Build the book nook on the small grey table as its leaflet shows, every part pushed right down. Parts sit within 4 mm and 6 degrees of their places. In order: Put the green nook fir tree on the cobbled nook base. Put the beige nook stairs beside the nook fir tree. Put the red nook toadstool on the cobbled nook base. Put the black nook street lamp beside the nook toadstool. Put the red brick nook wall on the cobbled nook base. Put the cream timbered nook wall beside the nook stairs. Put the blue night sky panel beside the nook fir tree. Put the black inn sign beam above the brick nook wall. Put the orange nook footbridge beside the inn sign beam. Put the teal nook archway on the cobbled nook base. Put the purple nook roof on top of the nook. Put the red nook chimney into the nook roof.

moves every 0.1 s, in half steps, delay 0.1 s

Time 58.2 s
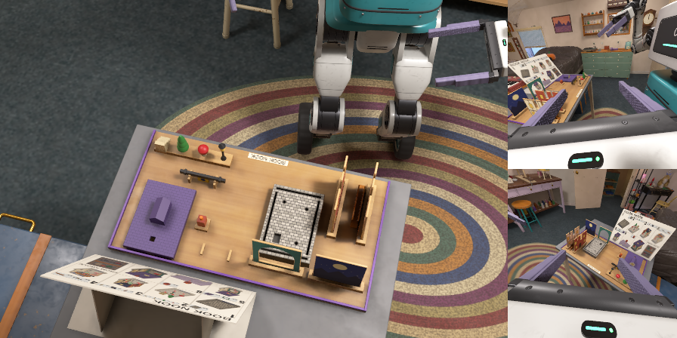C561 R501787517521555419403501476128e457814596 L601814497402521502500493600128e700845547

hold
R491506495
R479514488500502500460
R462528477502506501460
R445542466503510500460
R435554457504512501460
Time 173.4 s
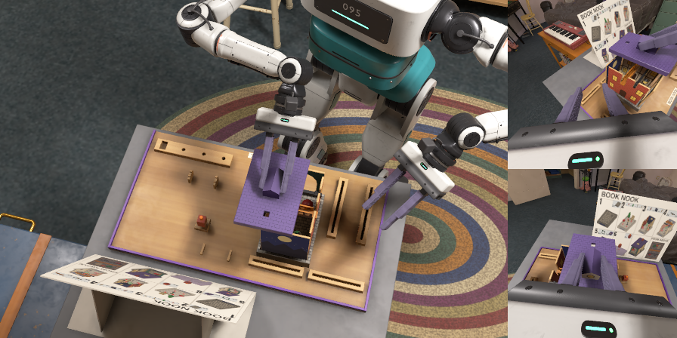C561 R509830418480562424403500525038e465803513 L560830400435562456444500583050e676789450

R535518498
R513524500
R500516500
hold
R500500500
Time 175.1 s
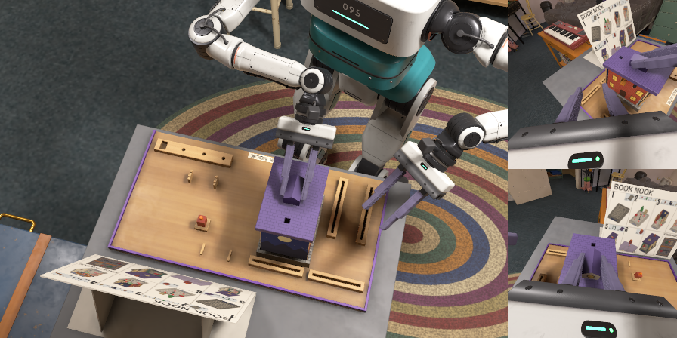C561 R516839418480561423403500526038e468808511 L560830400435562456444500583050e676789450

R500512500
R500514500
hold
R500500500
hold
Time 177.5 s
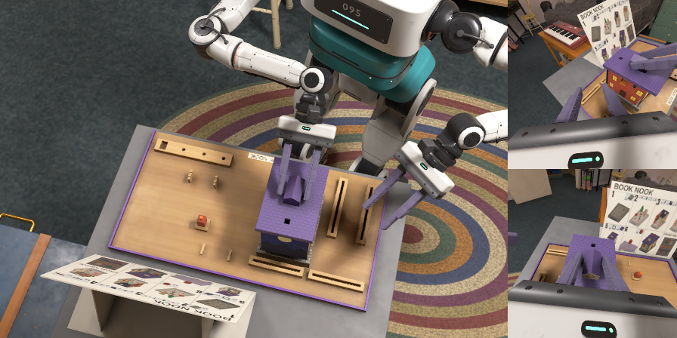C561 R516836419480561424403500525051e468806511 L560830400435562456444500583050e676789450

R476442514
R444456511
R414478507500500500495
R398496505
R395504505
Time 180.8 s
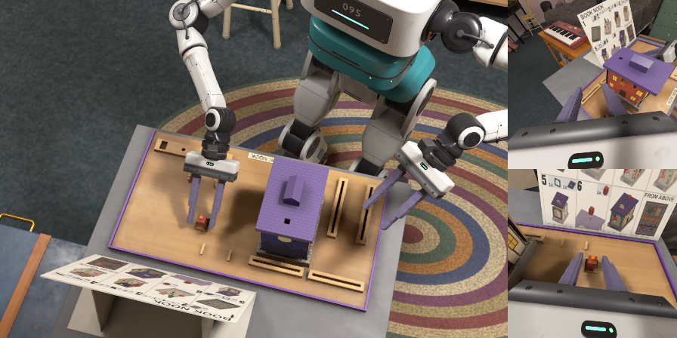C561 R460878419479562424404500527046e453825541 L560830400435562456444500583050e676789450

R500498500500500500460
R500500500500500500460
R498500499500500500460
R498500499500500500464
hold
hold
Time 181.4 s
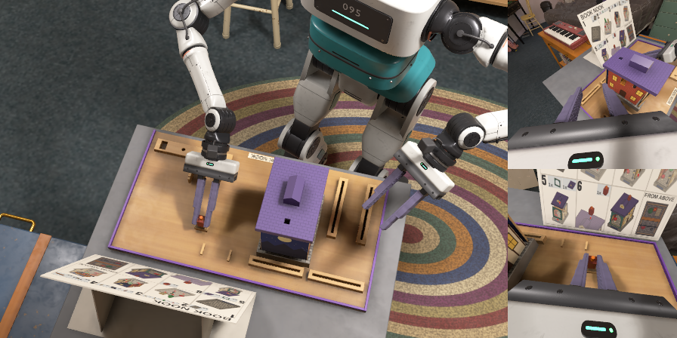C561 R460878419479562424404500527019e453825541 L560830400435562456444500583050e676789450

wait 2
R500488500
R500472500
R507452498
R514436496e489468491
R525420492e491460482
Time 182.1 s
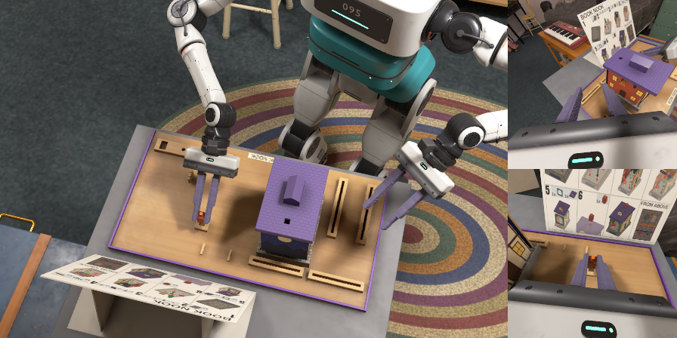C561 R461868418479561424404500527019e451820541 L560830400435562456444500583050e676789450

R534410489502498501500
R540404486
R541406485500498500500
R548410482
R556416482500498500500e513456456
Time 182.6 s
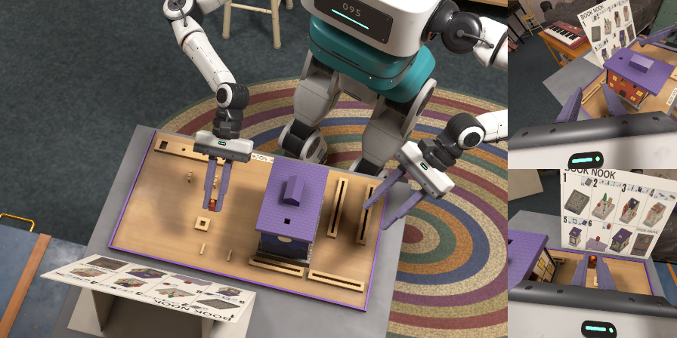C561 R472844415480562424403500526019e451810533 L560830400435562456444500583050e676789450

R569426476
R578440474500498500500
R588458471501498498500
R592476469500498500500
R596490468
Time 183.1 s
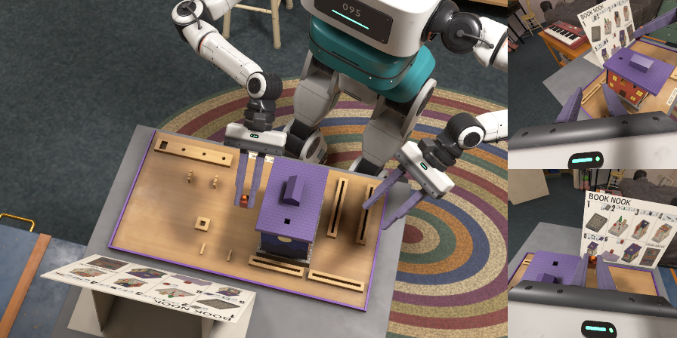C561 R493829407481562424403500524019e461802517 L560830400435562456444500583050e676789450

R593500468500498500500
R580508475
R562514481
R534520489
R511524496
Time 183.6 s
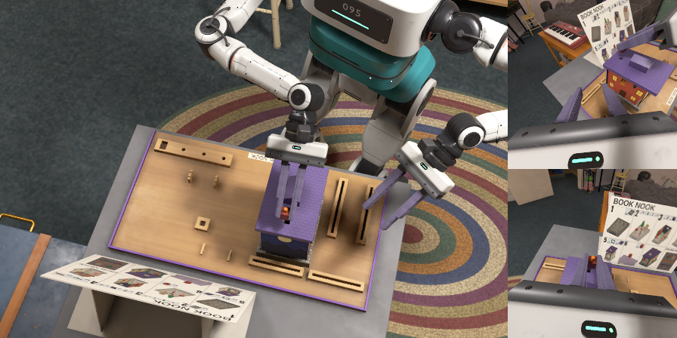C561 R512832401482562424403500523019e473803506 L560830400435562456444500583050e676789450

R500516500
R497506500
hold
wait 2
R500500503500502500500
R501504506500504500500
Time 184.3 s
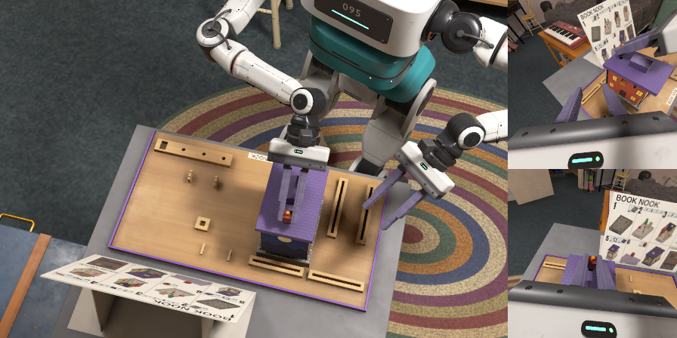C561 R512834401482562424403500523019e473804506 L560830400435562456444500583050e676789450

R502508504500504500500
R500510503
R499512502
R500512500
R500512500
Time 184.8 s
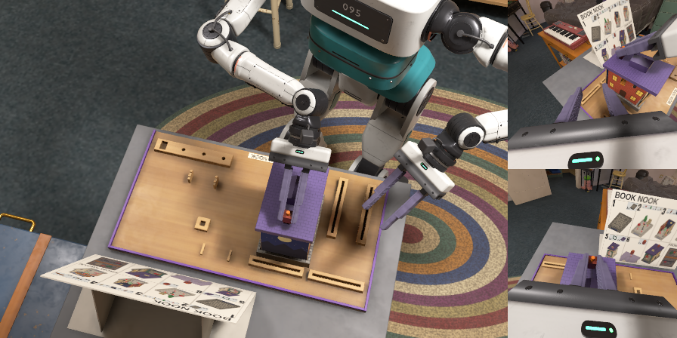C561 R512836402480562424403500525019e474806506 L560830400435562456444500583050e676789450

R500512500
R502514501
R500520500
R500524500
R500492497500500500500
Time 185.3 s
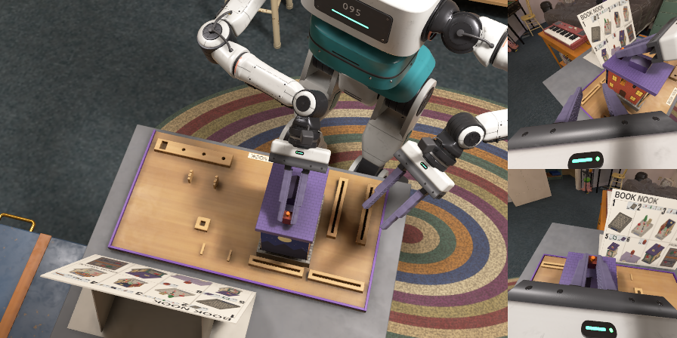C561 R512838402480561424403500525019e474807507 L560830400435562456444500583050e676789450

hold
hold
hold
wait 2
R500502500
R500504500
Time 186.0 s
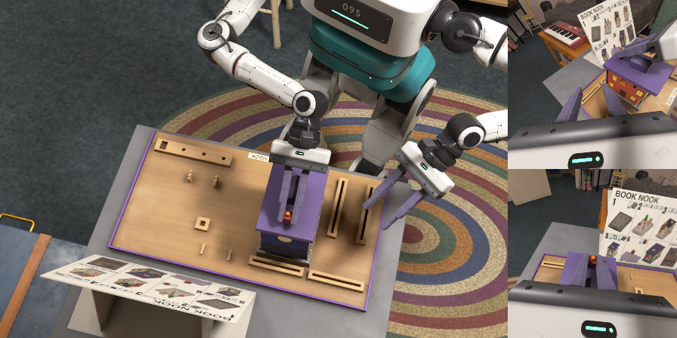C561 R512837402480562424403500525019e474806506 L560830400435562456444500583050e676789450

R499508502
R499510502
R500510500
R500514500
R500516500
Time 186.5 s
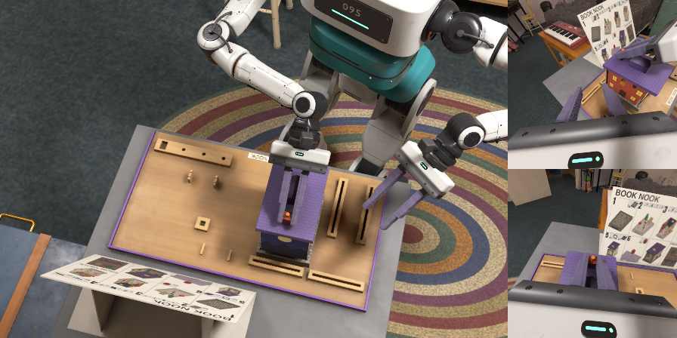C561 R512838402480561423403500525019e473807507 L560830400435562456444500583050e676789450

hold
hold
R500510500504500498514
R500502500
hold
hold
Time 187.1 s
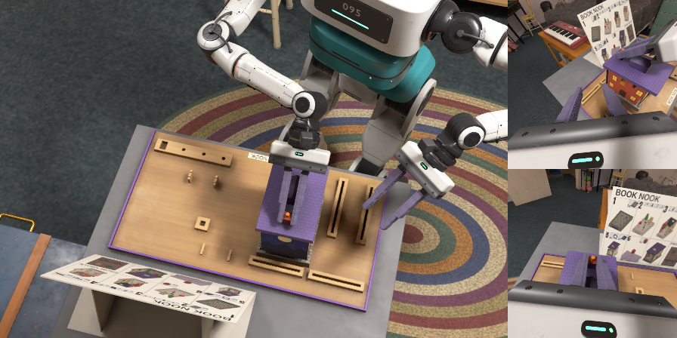C561 R512839402480562424403500525033e473807507 L560830400435562456444500583050e676789450

hold
hold
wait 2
R502482504
R502464510
R505442517
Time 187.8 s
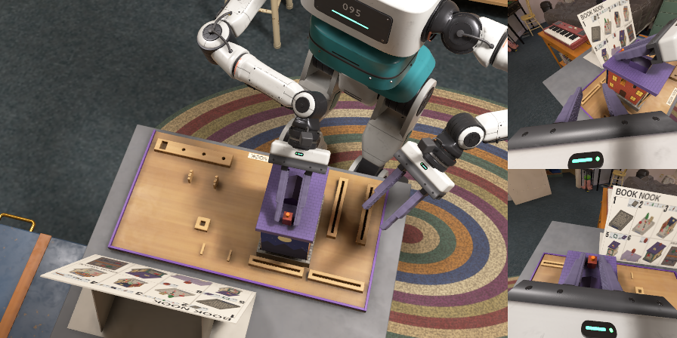C561 R512836403480562424403500525033e473805506 L560830400435562456444500583050e676789450

R507430526
R514430550
R519440572500500500540
R519454575500500500540
R515466564502500501540
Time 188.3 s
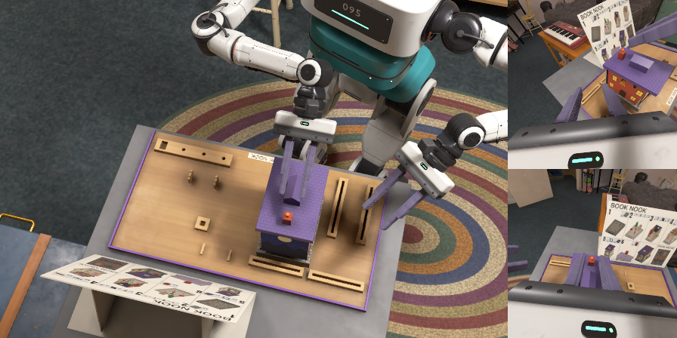C561 R516819415481562424403501525033e469798508 L560830400435562456444500583050e676789450

R512476546502502501540
R509486530500502500524
R505494517
hold
hold
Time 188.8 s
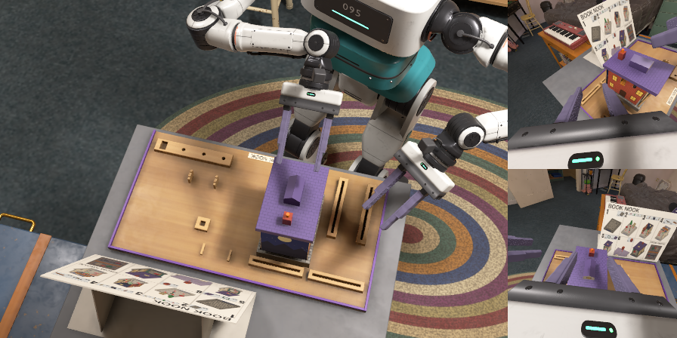C561 R518814425480561424403500526076e468796509 L560830400435562456444500583050e676789450

hold
hold
hold
hold
hold
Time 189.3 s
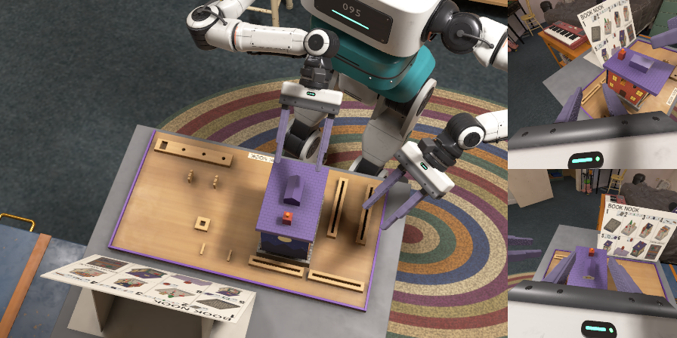C561 R518814425480562424403500526080e468796509 L560830400435562456444500583050e676789450

hold
hold
hold
hold
hold
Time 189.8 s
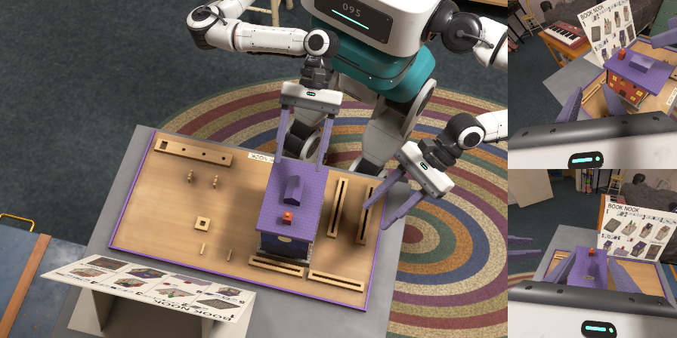C561 R518814425480562424403500526080e468796509 L560830400435562456444500583050e676789450

done
